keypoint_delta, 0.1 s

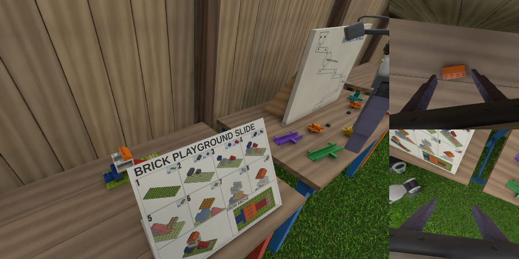R 352 229 321, 0 100 0, 68 0 73, 90. L -717 503 244, 0 100 0, 66 0 75, 86. Base. Camera 552, 0 56 83, 100 0 0

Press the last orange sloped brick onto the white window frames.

R500500500 L500505500500500500500500500 B500500500
